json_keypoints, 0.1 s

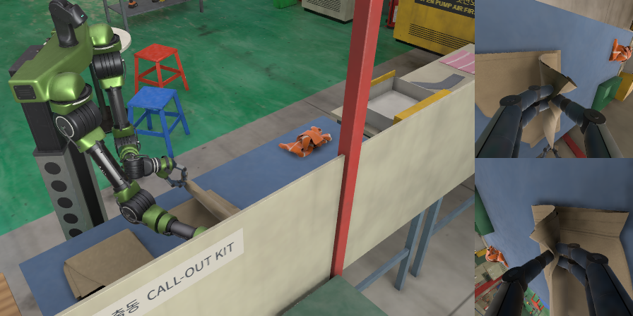R 664 -347 90, 34 50 -80, -60 -54 -59, 0, tips 0 -7 146, 12 10 146, -12 10 146. L 388 -82 169, 55 24 -80, 67 44 60, 0, tips 0 3 143, 12 -9 145, -12 -10 146. Base. Camera 658 -1545 1367, -2 80 -60, 100 0 -4
{"right": {"points": [623.5, -406.9, 185.9, 669.7, -341.3, 96.1, 657.8, -352.1, 84.2], "thumb": [0.0, -6.8, 146.2], "index": [11.5, 10.0, 145.9], "middle": [-11.5, 9.9, 146.2]}, "left": {"points": [321.6, -111.2, 265.1, 394.7, -77.7, 175.4, 381.3, -86.5, 163.4], "thumb": [0.0, 3.3, 143.5], "index": [11.5, -9.0, 145.4], "middle": [-11.5, -9.7, 145.8]}, "base": [0.0, 0.0, 0.000]}

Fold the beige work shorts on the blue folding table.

{"right": {"points": [616.0, -414.3, 171.3, 663.6, -344.3, 85.6, 652.4, -355.0, 73.0], "thumb": [0.0, 27.6, 121.6], "index": [11.5, -15.9, 132.0], "middle": [-11.5, -16.3, 132.1]}, "left": {"points": [297.4, -123.5, 235.5, 375.1, -91.2, 149.4, 361.9, -99.2, 136.8], "thumb": [0.0, -25.2, 123.3], "index": [11.5, 14.9, 132.9], "middle": [-11.5, 15.0, 132.6]}, "base": [0.0, -0.2, 0.000]}
